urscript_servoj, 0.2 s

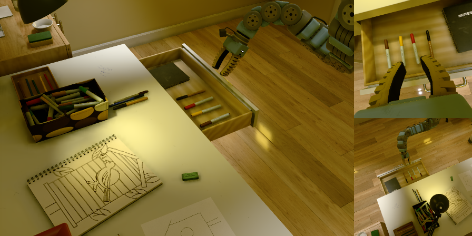R joints -7 3 22 31 80 -33 130, 508 181 145, 3 58 -82, 100 2 5, 36. Torso joints 299. Camera -459 907 947, 66 -36 -66, -49 -87 -1
servoj([-0.1147, 0.0500, 0.3763, 0.5351, 1.4035, -0.5692, 2.2612])
rq_move(156)
set_torso([0.299])

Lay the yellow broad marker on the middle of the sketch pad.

servoj([-0.2132, 0.0433, 0.4049, 0.5468, 1.3566, -0.5666, 2.4540])
rq_move(158)
